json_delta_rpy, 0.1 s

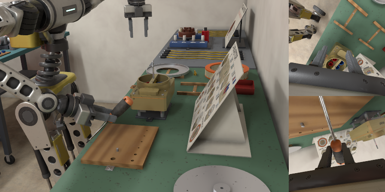R 353 -288 110, 70 58 -43, -56 81 17, 27. L 332 168 283, 0 -1 -100, 93 36 0, 50. Base. Camera 693 -1163 529, -24 90 -36, 97 24 -4

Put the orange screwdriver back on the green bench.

{"right": {"position": {"x": 4.4, "y": -15.5, "z": -5.6}, "rotation": {"roll": -2.8, "pitch": 2.5, "yaw": -2.7}, "grip": 0.13}, "left": {"position": {"x": 2.4, "y": 16.1, "z": 0.0}, "rotation": {"roll": 0.1, "pitch": 0.3, "yaw": -3.0}}}
